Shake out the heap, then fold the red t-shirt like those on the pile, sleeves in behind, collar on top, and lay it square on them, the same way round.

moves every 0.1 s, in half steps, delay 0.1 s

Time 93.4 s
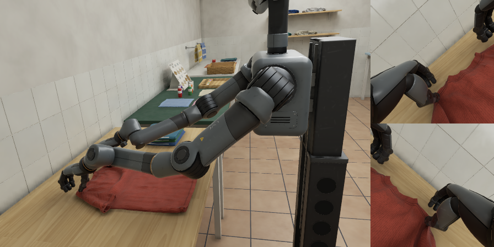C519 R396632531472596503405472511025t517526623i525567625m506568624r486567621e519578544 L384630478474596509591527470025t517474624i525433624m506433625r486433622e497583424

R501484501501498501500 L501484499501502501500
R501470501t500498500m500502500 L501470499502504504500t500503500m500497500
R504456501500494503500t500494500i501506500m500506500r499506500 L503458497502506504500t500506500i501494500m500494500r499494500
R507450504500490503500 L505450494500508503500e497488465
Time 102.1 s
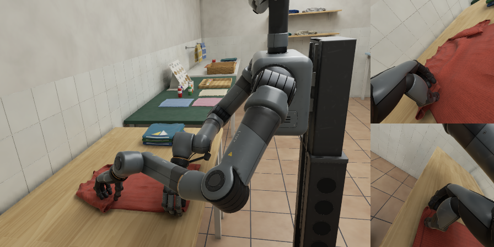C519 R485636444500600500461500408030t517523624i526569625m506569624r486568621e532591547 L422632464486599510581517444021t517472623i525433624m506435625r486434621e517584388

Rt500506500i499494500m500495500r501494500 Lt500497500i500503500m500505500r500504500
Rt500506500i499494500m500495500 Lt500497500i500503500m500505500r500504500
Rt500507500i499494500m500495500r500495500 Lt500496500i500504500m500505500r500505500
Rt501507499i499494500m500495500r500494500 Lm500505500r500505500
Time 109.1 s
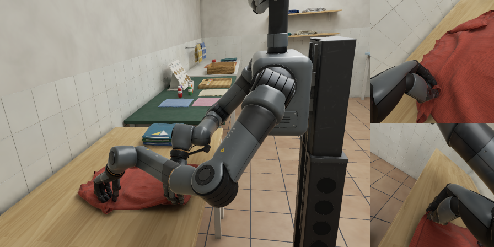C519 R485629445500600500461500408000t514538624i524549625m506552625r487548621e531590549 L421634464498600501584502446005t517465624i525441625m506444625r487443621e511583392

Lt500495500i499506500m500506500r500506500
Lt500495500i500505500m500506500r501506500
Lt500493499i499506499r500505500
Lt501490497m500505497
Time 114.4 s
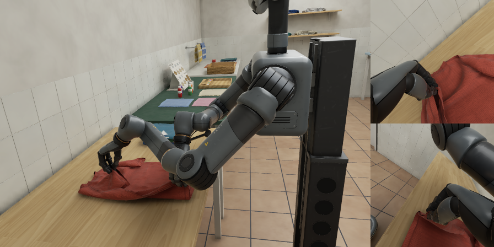C519 R489623462500600500467500405000t514538624i524549625m506552625r487548621e535587564 L418619492493600501597507476000t515459623i524448625m506449626r487452621e501585415

R504508520500498500500 L500510527500488500500
R504510517500498500500 L500512527501488501500
R504514517500498500500 L499514528501490501500
R504514517500498500500 L500518527500490500500e495496530
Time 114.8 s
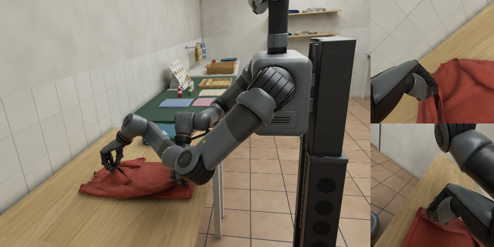C519 R489625466500600500469500405000t514538624i524549625m506552625r487548621e537587568 L418621498493600501599507485000t515459623i524448625m506449626r487452621e500586423

R502514515500498500500 L500520524499490501500
R502514513500498500500 L501518523499490501500
R503514511 L502516518500492500500
R503510508 L502510513500494500500
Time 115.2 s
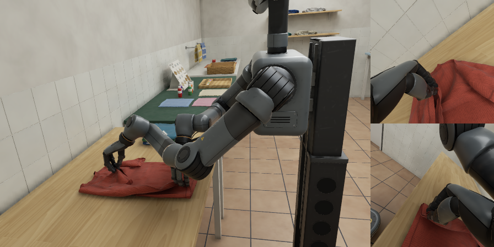C519 R490628470500600500471500404000t514538624i524549624m506552625r487548621e539587571 L418625504493600500599507493000t515459623i524448625m506449626r487452621e500586429

R502504504500498500500 L500504506
hold
hold
hold
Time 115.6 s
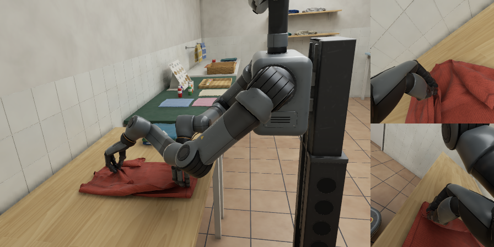C519 R490629471500600500472500404000t514538624i524549624m506552625r487548621e540587572 L418626506493600500600507495000t515459623i524448625m506449626r487452621e500586431

hold
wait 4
R501504499 L500506503501498499500
R500510497 L502510507500496497500
R499512499 L502512507500496497500
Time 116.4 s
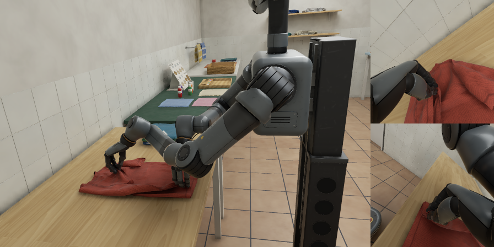C519 R490630471500600500472500404000t514538624i524549624m506552625r487548621e540587571 L418627506494600500600506496000t515459623i524448625m506449626r487452621e500586432

R500510500 L500512508500498497500
R501510499 L500512508500498497500
R500510497 L502510507500496497500
R499506499 L502506504
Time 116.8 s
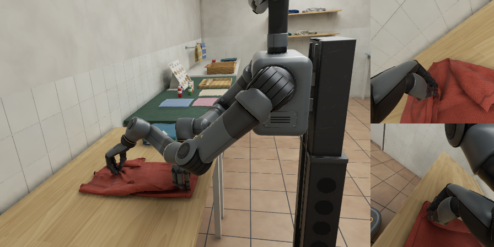C519 R490632470500600500472500404000t514538624i524549624m506552625r487548621e540588571 L418630508496600500600504498000t515459623i524448625m506449626r487452621e500585434

R500502500 L501502501
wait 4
Lt507464481
Rt506527488i499488494m500495496r499506501 Lt506474487i499514493m500507495r500496500
Rt503502497i501509500m500511499r499514501 Lt503496497i500497499m500492499r499486501
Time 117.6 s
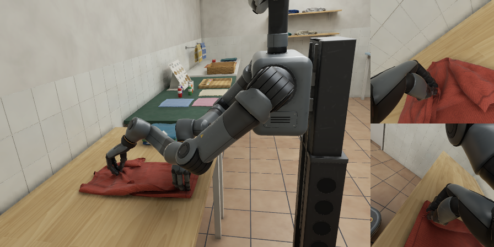C519 R490633470500600500472500404000t514538624i524549624m506552625r487548621e541588571 L418630508496600500600504499000t515459623i524448625m506449626r487452621e500585435

Rt503482500i502523501m500520500r498524501 Lt502515500i501485500m500484499r499484500
Rt503476501i503527500m500518500r498524500 Lt502519501i502483501r498483500
Rt501477501i502522499m500516500 Lt501520501i501484499m500487499
Rt500490500i501509499m500508500 Lt500509500i501494499m500494500
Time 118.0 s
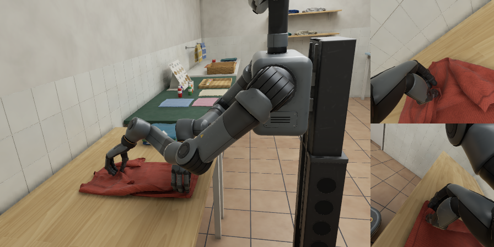C519 R490633470500600500472500404027t517526624i525569625m506569625r485570622e541588571 L418630508496600500600504499017t517469623i525436625m506436625r486436621e500585435

Ri500501500 Lt500502500
Rt500501500
Rt500501500
Lt500499500
hold
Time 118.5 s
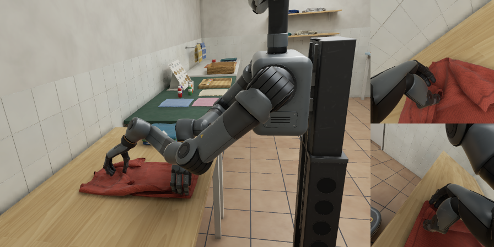C519 R490633470500600500472500404044t517516624i526577625m506577625r485577621e541588571 L418630508496600500600504499031t517477623i526430624m506430625r485430621e500585435

hold
R502500507 L503496503
R504498514 L506490505
R504496520 L510482506
R506496524 L512478505
R506496527 L510478504
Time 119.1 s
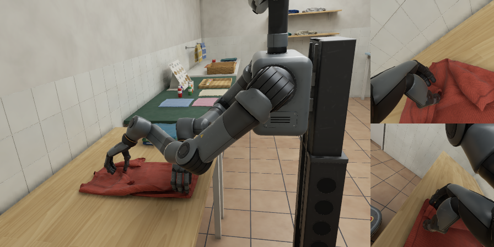C519 R491632473500600500472500404044t517516624i526577625m506577625r485577621e542587573 L419628509496600500600504499030t517477623i526430624m506430625r485430621e500585435

R507492525 L507478504
R504488525 L506474505
R506486524 L507474504t500503500i500497500m500497500r500496499
R505484521500502500500 L507474504500502500500
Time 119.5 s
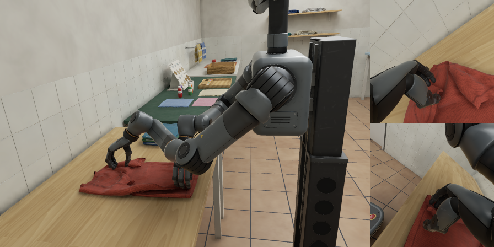C519 R492631478500600500472500404044t517516624i526577625m506577625r485577621e544585578 L421623510496600500600504499030t517477623i526430624m506430625r485430621e500585435

R505482518500504500500 L506474500500504500500m500498500r500497500
R502480515500504500500 L504474498500508500500
R502480515500504500500 L504476496500510500500
R502480513500506500500 L504476496500512500500e492492482
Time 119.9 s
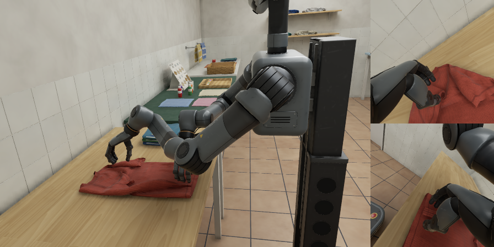C519 R493627483500600500470499405044t517516624i526577625m506577625r485577621e547584581 L423617510496600500600504496036t517479623i526427624m506427625r485427621e499585434

R502478513501506499500 L504476496500512500500e490492481
R502474513501506499500 L502474494500512500500
R501474511500506500500 L502474491500512500500
R500474508500506500500 L502476491500512497500
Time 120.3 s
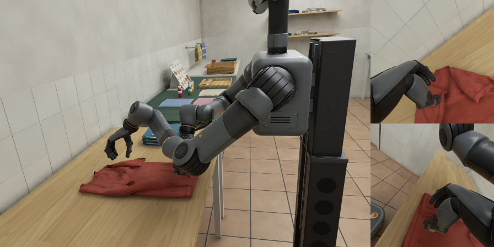C519 R493622486500600500466500406044t517516624i526577625m506577625r485577621e548582584 L423612509496600500599504487036t517479623i526427624m506427625r485427621e498583430

R502476507 L501478490500510497500
R502478504500504500500 L501482493500508500500
R500484503 L500488494
L500494497500502500500
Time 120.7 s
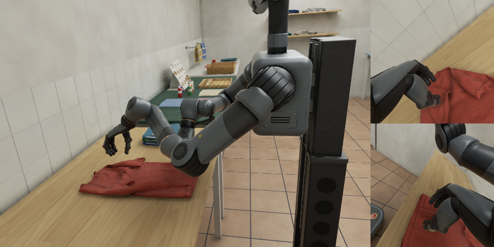C519 R494617487500600500462500407044t517516624i526577625m506577625r485577621e548581585 L424607507497600501598503480036t517479623i526427624m506427625r485427621e497583427

hold
hold
R491500498t500503500i500497500m500497500r500497500 L498500493500506500500t500497500i500501500m500503500r500503500
R484500494t500505500i500495500m500495500r500495500 L499500486500514500500t500495500i500503500m500505500r500505500
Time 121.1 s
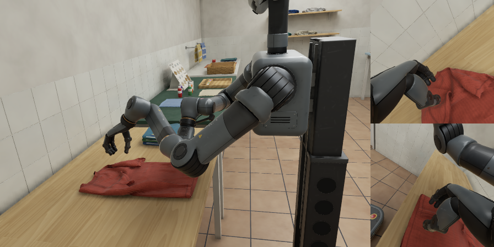C519 R494616487500600500462500408044t517516624i526577625m506577625r485577621e548580585 L424607507497600501598503479036t517479623i526427624m506427625r485427621e497582427

R477500490i500495500m500495500r500495500 L500504479500520500500t500495500m500505500r500505500
R470502489t500504500i500495500m500495500r500495500 L500506473500524500500t500496500i500503500m500505500r500505500
R468504490t500504500i500495500m500495500r500494500 L501508472500528497500t500496500i500503500m500505500r500505500
R471504490t500504500i499495500m500495500r500494500 L500508473500528497500i500503500m500505500r500506500
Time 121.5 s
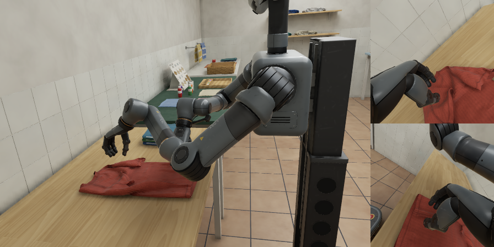C519 R489616486500600500462500408034t517521624i526571625m506572625r485572621e544580583 L423607503497600501594503465027t517474623i526430624m506433625r486432621e498583421

R472504489t500504500i499495500m500495500r500494500 L501510474499526499500t500497500i500503500m500505500r500506500
R475506489t500505500i499495500m500495500r501494500 L501510474500526500500t500497500i500503500m500505500r501506500
R477506490t500505500i499494500m500495500r501494500 L503512476501528499500t500496500i500503500m500505500r501506500
R478506489t500505500i499494500m500495500r501494500 L503512476500528497500t500496500i500503501m500505500r501506500
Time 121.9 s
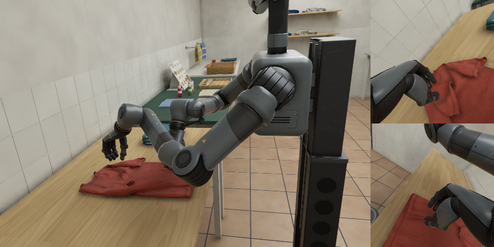C519 R483617483500600500462500408023t517526624i525565625m506565625r486564621e540580580 L424609497498600501585502447018t517471624i525433624m506439625r486439621e499582413

R480508490t500505500i499494500m500495500r501494500 L503512476499526499500t500496500i500503501m500505500r501506500
R480510490t500505500i499494500m500494500r501494500 L504516477499526499500t500496500i500504500m500505500r500505500
R481510491t499505500i499494500m500494500r501494500 L505516480499526499500t500496500i499507500m500505500
R484512491t499505500i499494500m500494500r500495499 L505516480499526499500t500496500i499506500m500504500
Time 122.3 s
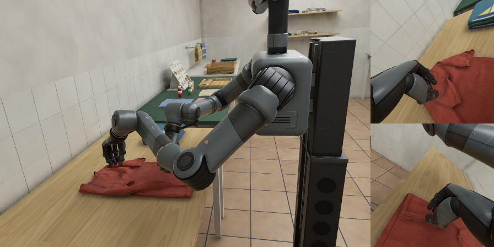C519 R478619481500600500462500408010t517532624i524558625m506559625r487557621e537581576 L424612492499600500572501430008t517466624i525437625m506445625r487447621e500581407

R485516490t500505500m500494500 L505516480501528499500t500495500i499506500
R484520488t500506500r500498500 L505518480501528499500t500495500i499507500
R487522488t500506499 L506518481500526500500t500495500
R488526489t500505498i500496498m500498499 L507518480500526500500t501492497i499506497m500502498
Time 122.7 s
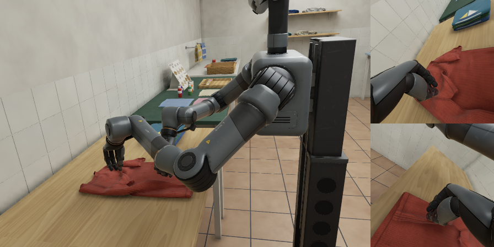C519 R474622479500600500462500408000t517538624i524552625m506552625r487552621e535581573 L425616488500600500556500417000t517461624i524445626m506449625r487448621e500579403

R491528495t502513495i499491496m500496498 L510518480499526499500t502484494i499510495m500505497
R496526496t503519493i499488495m500495497 L512522481499526499500t502481492i499511495m500505497
R499526499t502510497i499494498m500497499 L510526482500528500500t502485494i499510496m500504498
R500528500t501501500i500498500m500500499 L509530487500526500500t501494498i500506498m500502499
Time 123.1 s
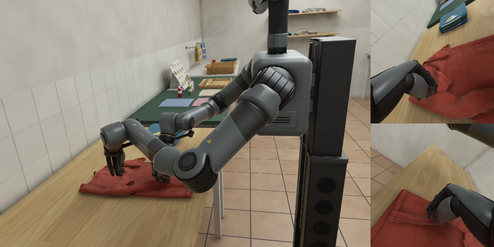C519 R472628477500600500462500408000t516542623i524551624m506550624r487551621e534583571 L427621483500600500538500408000t517456623i524447625m506450624r487448621e500578401

R500526500i500498499m500500499 L505536491500520500500t500500499i500502499m500501500
R500524500t501506497i499492497m500497499r500496500 L503542497500516500500m500501500
R500520500t503521491i499484493m500493497 L501542499t500499499
R501514499t506533483i498479490m500490495 L500536500
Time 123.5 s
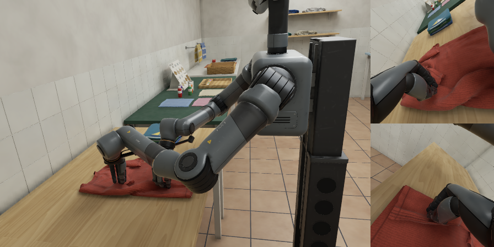C519 R472634477500600500462500408000t516540623i524549624m506550624r487551621e535585570 L429628481500600500522500403000t516458623i524447625m506450624r487448621e501579401

R507506498t506534482m500491495 L498522506m500504500r500505500
R510502498 L496508510t502485495i499509497m500507498
R511500497m500491495 L492500512t504473488i499516493m500510496
R512500495 L492498512t505467483i498520491m500511494
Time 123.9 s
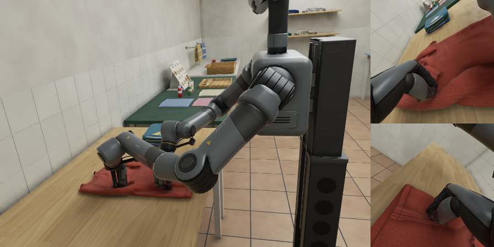C519 R473636477500600500462500408000t514542622i523547624m506549624r487547621e536585570 L428634482500600500522500402000t517458623i524448624m506452625r487451622e501580404

R514500496 L494498513i498520490
R511500497 L495500512
R507500498
hold
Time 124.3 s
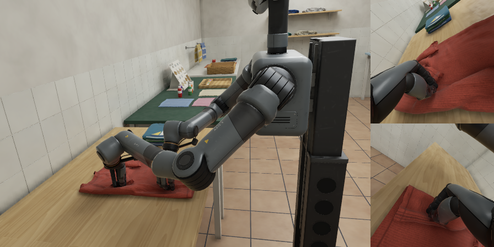C519 R476636476500600500462500408000t514543622i523547624m506549624r487547621e537586570 L427634485500600500522500402000t516454622i524448625m506452625r487453621e499580406

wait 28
Ri498480490
hold
hold
hold
hold
hold
hold
hold
hold
hold
hold
hold
hold
L499500501
R504502498 L497500503
R507502498 L498500506
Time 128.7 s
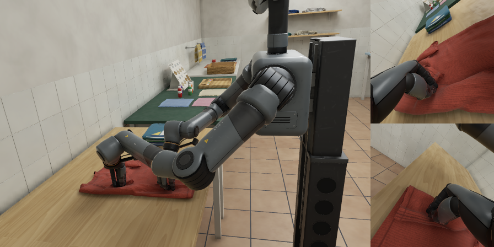C519 R476636476500600500462500408000t514543622i523547624m506549624r487547621e538586570 L426634485500600500522500402000t516455622i524448625m506452625r487453621e499580407

R510500498 L499500507
R508500500 L499500507
hold
hold
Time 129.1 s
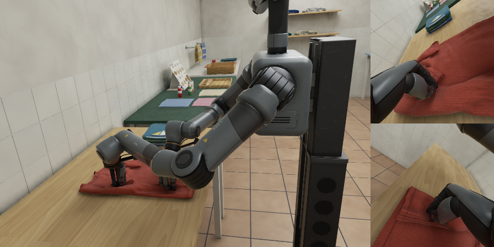C519 R477636476500600500462500408000t514543622i523547624m506549624r487547621e538587570 L426634486500600500522500402000t516455622i524448625m506452625r487453621e499580408

hold
R500486500 L500480500
R501468501t507531484i498481490 L500462500t506471484i498519490r500499500
R501456501t505520491i499491496m500498498r499506501 L500446497t504483491i499510494m500502497r499493501
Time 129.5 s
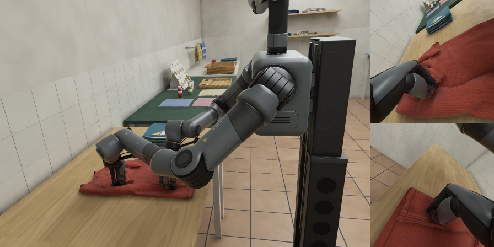C519 R478634476500600500462500408000t514543622i523547624m506549624r487547621e538586570 L426631487499600500522500402000t516455622i524448625m506452625r487453621e498579407

R500452506500502500500t503496500i501509501m500507499r499516501 L502440491t501507500i501489501m500489500r498479502
R502456513500506500500t502479502i502519501m500518501r498523500 L504438474t501524502i502481500m500478500r498479500
R503462521500510500500t501477502i502521500m500522502r498517499 L510440455t500526503i501485501m500479501
R502466534500510500500t500483501m500514501r499510499 L518444438t500520502i501487500m500485500r499492498e514476443
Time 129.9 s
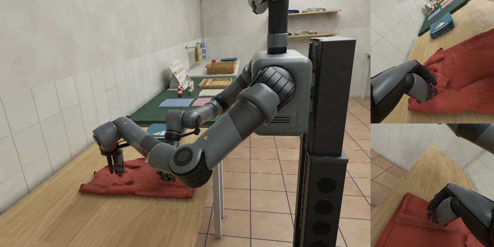C519 R478624478500600499459499409011t517533623i525560625m506561624r486566622e537584573 L426618483499600500522500402015t517467623i525435625m506436625r486434622e498576403

R504470547500510500500m500507500 L523450429r499494499
R505472555501512499500r500502500 L527460436
R504474562501512499500 L535472448
R504476568500512500500 L543482464500502497500
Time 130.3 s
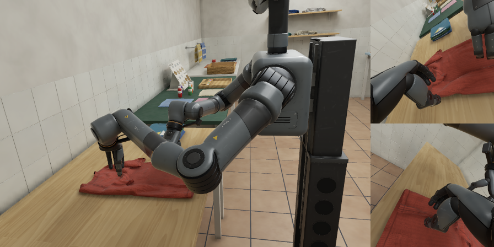C519 R479617488500600500451500413034t516522624i526572625m506572625r485572621e542582580 L432608469499600500522500402038t517480624i526427625m506426625r485426621e502571390

R503480569500510500500 L551494479500504497500
R500484569500510500500 L564500485499506499500
R498486568501512499500 L573500487500506500500
R499490561501512499500 L580500488501506499500
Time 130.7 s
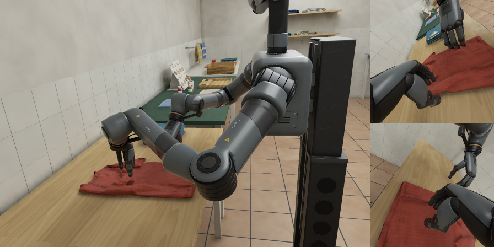C519 R479613503500600499444499417034t516521624i526572625m506572625r485572621e550577589 L444607464500600500519500402038t517481624i526426625m506426625r485426621e510570381

R495494554500512500500 L583500488
R490498550500516500500 L579500490499504499500
R486498546500520500500 L570500493499506499500
R479500545500522500500 L561500498501508499500
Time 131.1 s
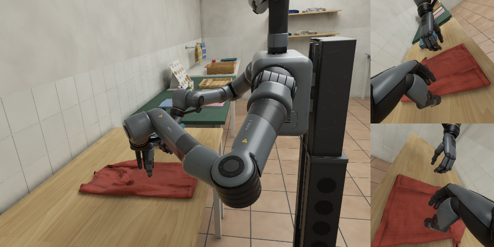C519 R478612515500600499435499424034t516521624i526572625m506572625r485572621e557574595 L462607462499600500515500401038t517481624i526426625m506426625r485426621e520569372

R472502547501522499500 L551502506501508499500
R465502549501522499500 L548506518500506500500
R460500548501522501500 L547510531499506499500
R457500545501524501500 L548512545499506499500
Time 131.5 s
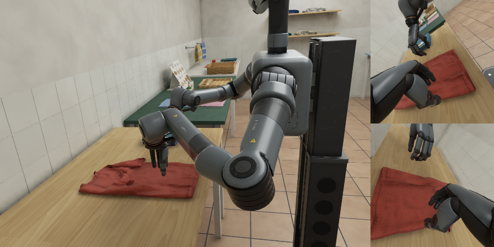C519 R471612525500600500424500436034t516521624i526572625m506572625r485572621e560573596 L473608464500600500510500401038t517481624i526426625m506426625r485426621e526568368

R456500544500524500500 L547516555500508500500
R454500539500522500500 L546518565500508500500
R451500534500522500500 L545520570501506499500
R451500528500524500500 L542520573503506500500
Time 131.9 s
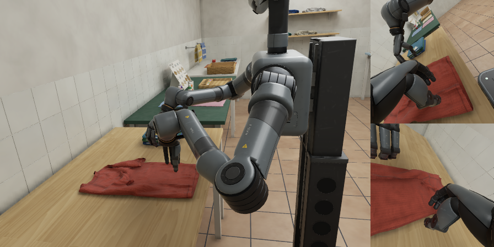C519 R462612534500600500414500450034t516521624i526572625m506572625r485572621e558573596 L483611477500600499505499400038t517481624i526426625m506426625r485426621e523573373

R452500521501522501500 L540522573501508501500
R451504510501520501500 L534522570500508500500
R448508499500518500500 L531520568500506500500
R443514489500518500500 L528522565500504500500
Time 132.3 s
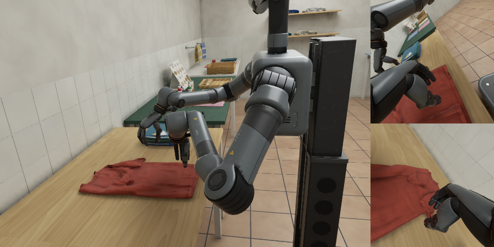C519 R451613538500600500407500464034t516521624i526572625m506572625r485572621e552574592 L492616492500600500500500400038t517481624i526426625m506426625r485426621e518582383

R442520481501518501500 L525522562
R449526476501516501500 L522522562501502501500
R459532477501516501500 L522524562501504501500
R473538482500514503500 L521524561
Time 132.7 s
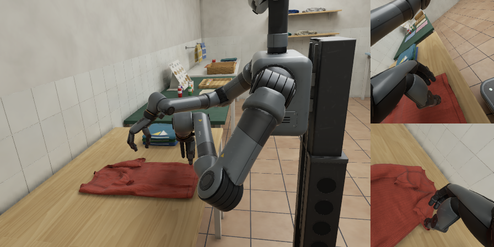C519 R439617534501600500403501477034t516521624i526572625m506572625r485572621e542577584 L497621506500600499498499400038t517481624i526426625m506426625r485426621e515589395

R485540487499510501500 L517522556
R493536493 L513518546501502499500
R497530495500504500500 L509512532
R498518496501502501500 L505506515
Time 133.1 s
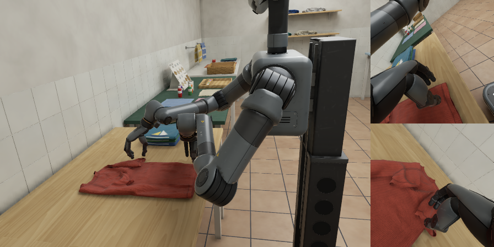C519 R436625532500600500401500483034t516521624i526572625m506572625r485572621e540581578 L500626517501600500496500400038t517481624i526426625m506426625r485426621e513593406

L502502504
hold
hold
R501504496499500501500 L500506500t500499500i500501500m500501500r500501500
